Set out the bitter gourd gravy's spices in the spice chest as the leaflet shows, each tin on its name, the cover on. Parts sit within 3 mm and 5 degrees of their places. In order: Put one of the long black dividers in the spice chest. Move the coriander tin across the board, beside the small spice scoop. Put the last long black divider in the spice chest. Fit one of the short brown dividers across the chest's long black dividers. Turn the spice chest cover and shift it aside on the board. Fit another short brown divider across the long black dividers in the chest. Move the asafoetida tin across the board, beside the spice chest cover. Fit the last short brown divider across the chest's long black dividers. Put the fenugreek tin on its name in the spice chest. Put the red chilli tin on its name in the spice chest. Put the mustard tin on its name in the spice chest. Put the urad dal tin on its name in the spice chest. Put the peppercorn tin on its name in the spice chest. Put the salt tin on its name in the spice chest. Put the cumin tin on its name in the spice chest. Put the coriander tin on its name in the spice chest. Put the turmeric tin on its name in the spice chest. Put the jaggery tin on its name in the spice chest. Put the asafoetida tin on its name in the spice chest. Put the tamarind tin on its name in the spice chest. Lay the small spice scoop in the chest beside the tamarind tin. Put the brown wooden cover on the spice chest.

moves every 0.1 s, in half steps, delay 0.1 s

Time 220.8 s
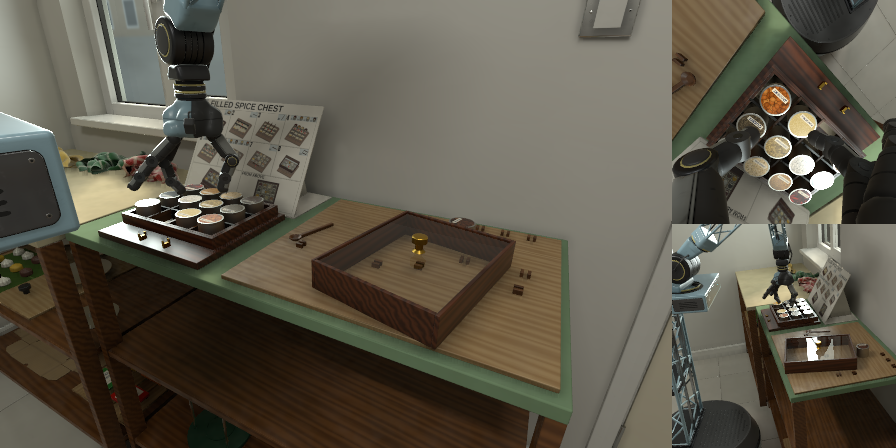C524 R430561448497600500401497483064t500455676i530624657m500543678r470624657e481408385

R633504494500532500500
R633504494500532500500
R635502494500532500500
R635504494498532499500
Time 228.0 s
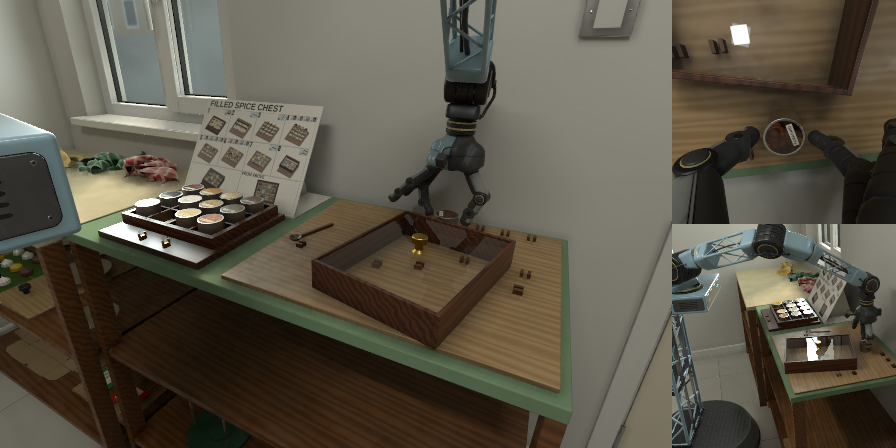C524 R563578454498600502424497565065t500455675i530624657m500543678r470624657e520452363

R499494502500542500500e495488504
R501496498500536500500
R501498498500526500500
R500502500500514500500
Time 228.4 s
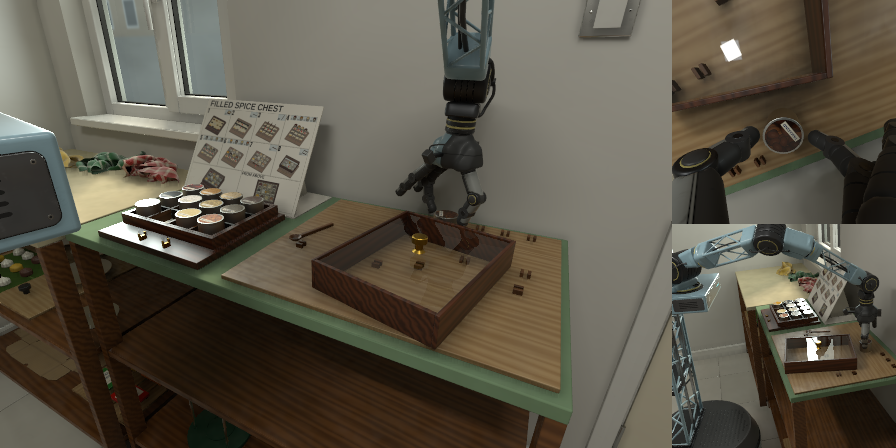C524 R563578454498600503446497584065t500455675i530625657m500543678r470624657e519449364

R498504499500506500500t500502500m500498500
R498506499t500505500m500495500
hold
R500502500500500500500t500504500m500495500
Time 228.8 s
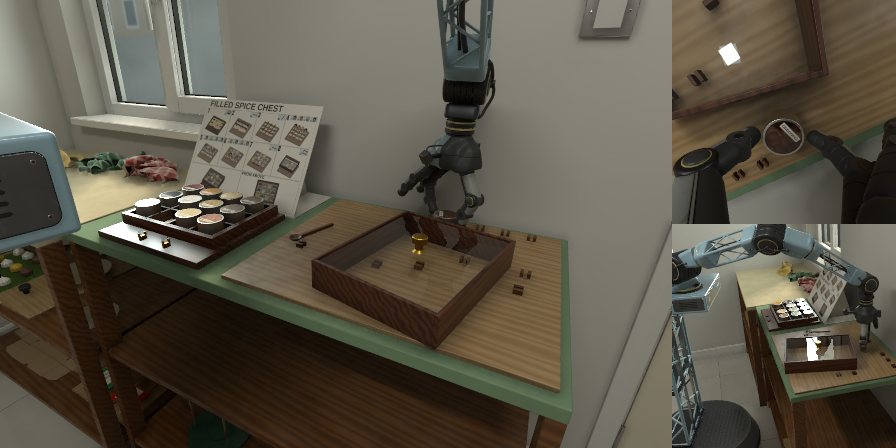C524 R563578454498600503450497587058t500458675i530625657m500540678r470624657e518449365

R500502500t500504500m500495500
Rt500504500m500495500
Rt500500501m500495500
Rt500502500
Rt500515497i500495504m500478494r500496504
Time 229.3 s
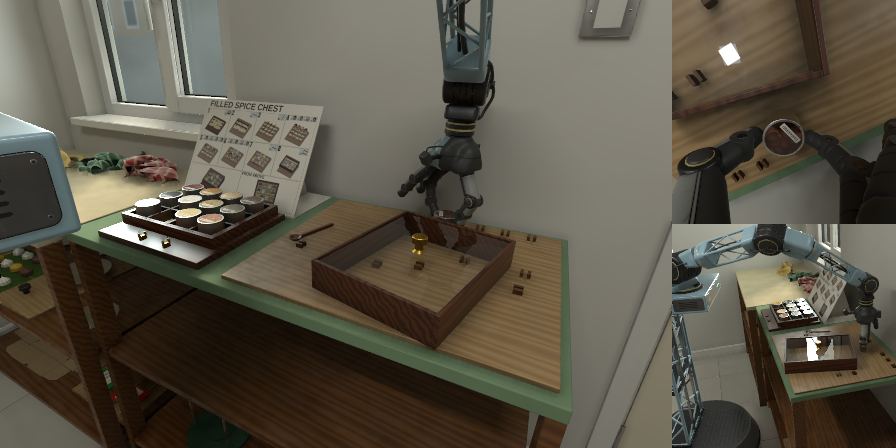C524 R563579454499600503450497587052t500460676i530625657m500536678r470624657e518449365

R500496500t500527492i500493506m500462485r500493506
R500484500t500533489i500492506m500453479r500493506
R496464499i500492506m500454479r500492506
R486436500500498500500t500533488i500492506m500453478r500492506
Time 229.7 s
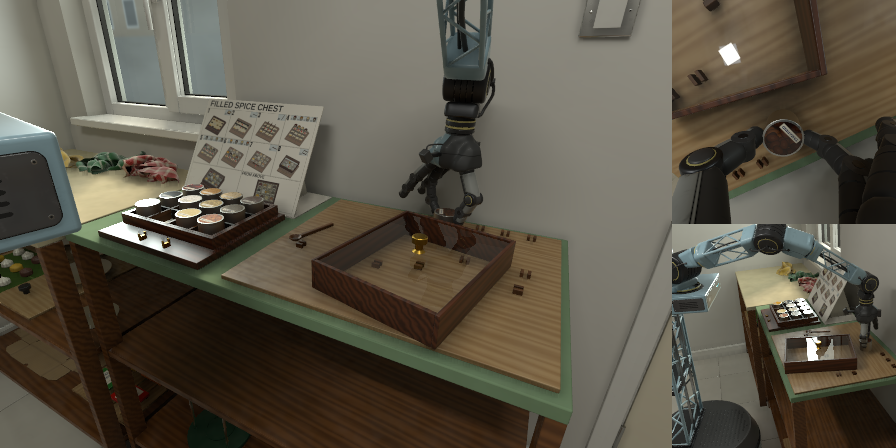C524 R563575455499600503450497587048t500462675i530616664m500534678r470617664e518447365

R467416499500492500500i500492505r500492506
R434412501500484500500i500492505r500492505
R401428502499476502500i500492505r500493505e473424479
R377454505499470502500i500492505r500495503e473436486
